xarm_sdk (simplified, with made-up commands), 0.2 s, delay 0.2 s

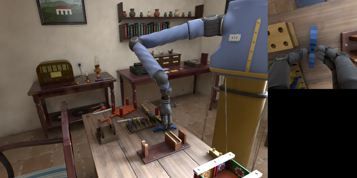R 531 -311 43, 0 0 -100, 60 80 0, 33, tips 0 -28 177, 15 27 178, -15 27 178. Base. Camera 1353 223 676, -66 -67 -34, -70 71 -4
arm.set_servo_cartesian([531.0, -310.7, 42.8, -179.9, -0.1, 143.3])
arm.set_gripper_position(183)
arm.move_thumb(0.0, -28.2, 176.6)
arm.move_index(15.2, 27.0, 178.4)
arm.move_middle(-15.2, 27.0, 178.2)
base.move(0.0, 0.0, 0.0)

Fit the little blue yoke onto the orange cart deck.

arm.set_servo_cartesian([530.4, -310.1, 25.4, -180.2, 0.3, 143.3])
arm.move_thumb(0.0, -28.3, 176.5)
arm.move_index(15.2, 26.9, 178.5)
arm.move_middle(-15.2, 26.7, 178.1)
